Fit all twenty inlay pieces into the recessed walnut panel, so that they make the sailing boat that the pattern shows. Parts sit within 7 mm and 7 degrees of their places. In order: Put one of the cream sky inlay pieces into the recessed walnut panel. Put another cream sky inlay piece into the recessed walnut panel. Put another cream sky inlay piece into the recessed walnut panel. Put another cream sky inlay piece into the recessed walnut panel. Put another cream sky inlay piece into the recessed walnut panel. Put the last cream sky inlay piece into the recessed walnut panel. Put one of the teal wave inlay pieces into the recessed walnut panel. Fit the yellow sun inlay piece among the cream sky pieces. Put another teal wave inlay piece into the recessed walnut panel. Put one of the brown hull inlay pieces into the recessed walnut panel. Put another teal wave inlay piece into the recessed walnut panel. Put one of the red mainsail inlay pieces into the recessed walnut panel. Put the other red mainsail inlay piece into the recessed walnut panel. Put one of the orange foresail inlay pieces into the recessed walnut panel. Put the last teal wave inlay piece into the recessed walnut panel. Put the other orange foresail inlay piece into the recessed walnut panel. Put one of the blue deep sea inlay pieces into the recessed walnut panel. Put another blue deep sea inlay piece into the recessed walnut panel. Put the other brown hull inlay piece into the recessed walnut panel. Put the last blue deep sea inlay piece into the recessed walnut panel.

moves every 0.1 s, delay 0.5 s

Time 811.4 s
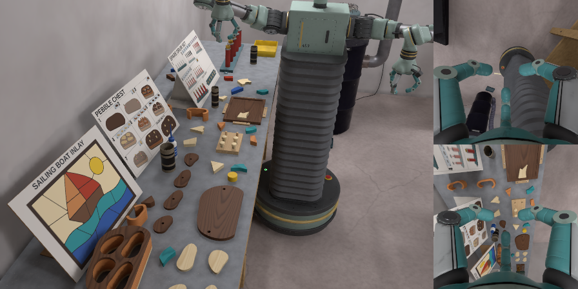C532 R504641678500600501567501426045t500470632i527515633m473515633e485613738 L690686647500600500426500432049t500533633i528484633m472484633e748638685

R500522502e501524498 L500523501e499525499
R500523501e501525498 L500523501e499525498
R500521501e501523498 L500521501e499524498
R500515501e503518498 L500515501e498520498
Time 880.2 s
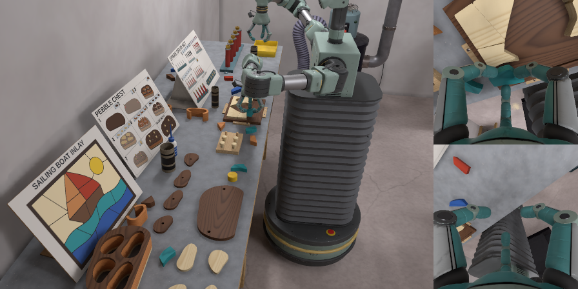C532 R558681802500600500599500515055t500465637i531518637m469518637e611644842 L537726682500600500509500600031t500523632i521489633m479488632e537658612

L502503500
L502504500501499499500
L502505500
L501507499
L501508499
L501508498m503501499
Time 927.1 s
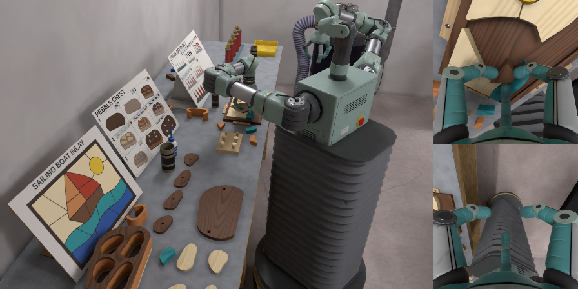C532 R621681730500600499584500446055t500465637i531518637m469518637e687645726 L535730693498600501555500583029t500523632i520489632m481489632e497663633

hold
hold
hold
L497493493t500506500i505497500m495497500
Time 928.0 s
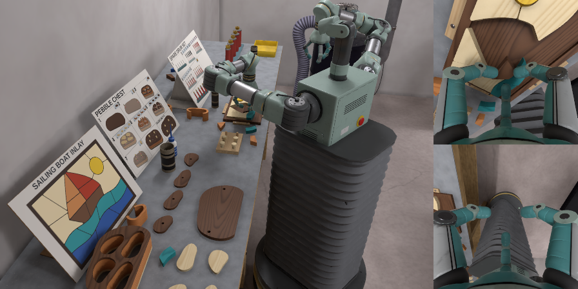C532 R621681730500600499584500446055t500465637i531518637m469518637e687645726 L535727693498600501555500583030t500523633i520489633m480489633e497661633

L468497426500491499500
L469497425500491499500
L470497425499491499500
L470497425499491500500
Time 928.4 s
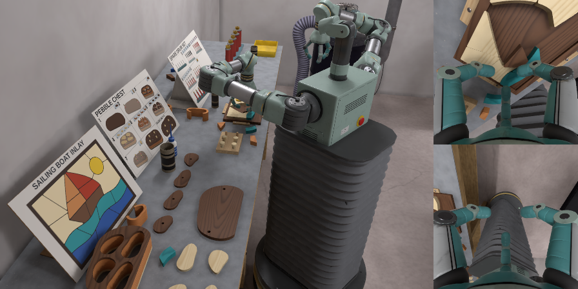C532 R621681730500600499584500446055t500465637i531518637m469518637e687644726 L529723681498600502551500586041t500529633i525486633m475486633e488658619

L470498425499491500500
L471498425499491500500
L471498425499491500500
L472497425499491500500
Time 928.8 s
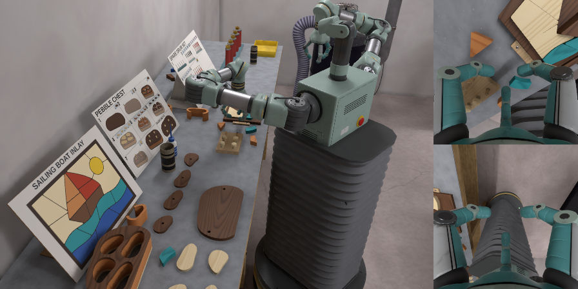C532 R621681730500600499584500446055t500465637i531518637m469518637e687645726 L518722655499600502541498591042t500529633i525486633m475486633e478659592

L472498424499491499500
L473497425500491499500
L474498425499491500500
L475498425499491500500
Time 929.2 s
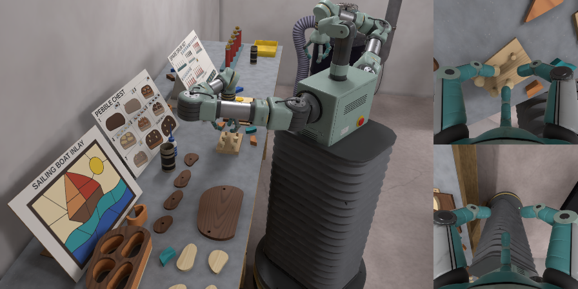C532 R621681730500600499584500446055t500465637i531518637m469518637e687645726 L507721628498600502530499595042t500529633i525486633m475486633e477660559

L474498425499490500500
L475498424499490500500
L475497424499491500500e552519453
L476497423499491500500
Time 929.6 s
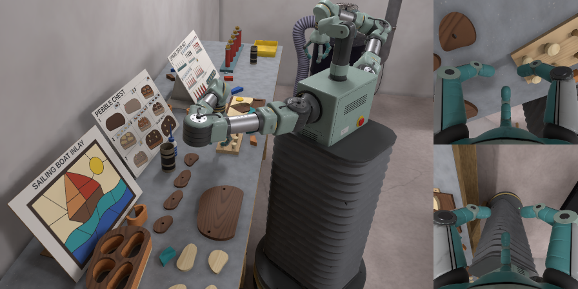C532 R620681730500600499584500446055t500465637i531518637m469518637e687645726 L496721601499600502519498598042t500529633i525486633m475486633e489666526

L476497424499491500500
L476498423499491501500e544501473
L476497423498491501500e537497479
L477497423499491501500e530494485
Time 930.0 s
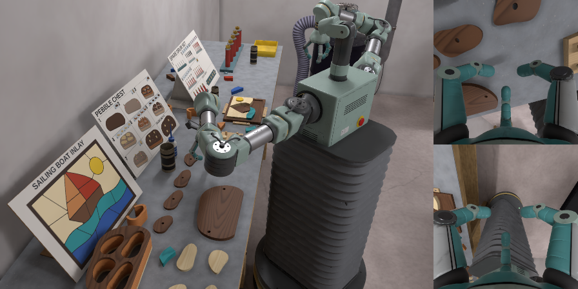C532 R620681730500600499584500446055t500465637i531518637m469518637e687645726 L487720574500600502507498600042t500529633i525486633m475486633e509674504

L477497423499491500500e524490488
L477497422499491500500e517488492
L478497422499490500500e511490495
L479496422499490501500e504491498
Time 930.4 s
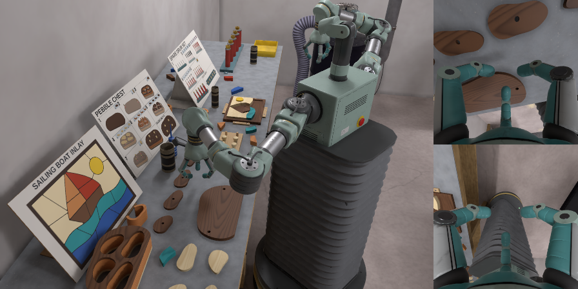C532 R620681730500600499584500446055t500465637i531518637m469518637e687644726 L478720546500600502496498600042t500529633i525486633m475486633e526676493

L480497423499491501500e498490500
L480498423498491501500e491490503
L481499424498491501500e483490508
L482500429499492500500e474492511
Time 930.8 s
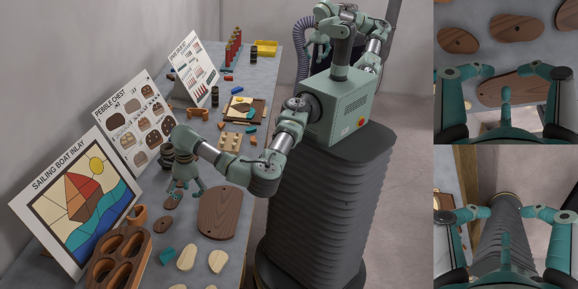C532 R620681730500600499584500446055t500465637i531518637m469518637e686645726 L470720518500600501485499599042t500529633i525486633m475486633e534672489

L486509445499494500500e475499512
L490517463499496501500
L494521481498498501500
L497516492
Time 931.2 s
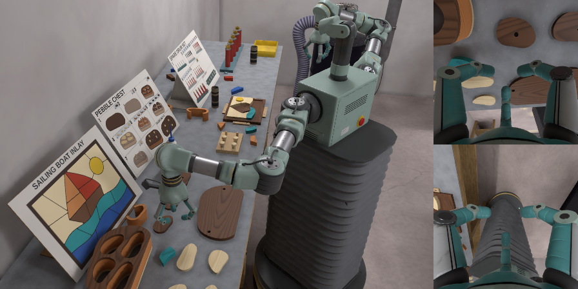C532 R620681730500600500584500446055t500465637i531518637m469518637e686645726 L463719490500600501473499596042t500529633i525486633m475486633e532669490

hold
L501502500
hold
L501499500
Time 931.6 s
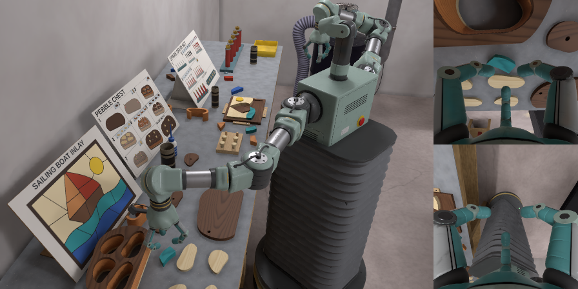C532 R620681730500600500584499446055t500465637i531518637m469518637e686644726 L459724471500600501466499594042t500529633i525486633m475486633e525670493

hold
hold
hold
L502498501
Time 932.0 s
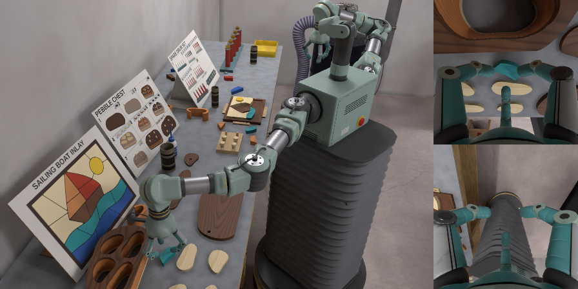C532 R620681730500600500584500446055t500465637i531518637m469518637e686644726 L458727470500600500466500594042t500529633i525486633m475486633e524671493

hold
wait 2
L502501500
L502504500500499500500
L501507500
